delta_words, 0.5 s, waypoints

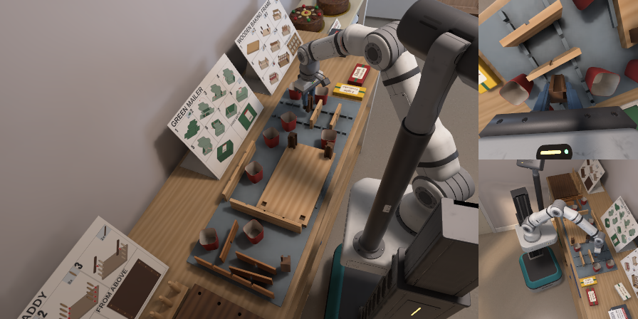R 141 935 990, 0 100 0, -77 0 -64, 28. Base. Camera 1033, -12 79 61, 99 15 0

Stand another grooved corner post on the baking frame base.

R left 5 up 61 near 33 ccw 8 close 12 B500500500
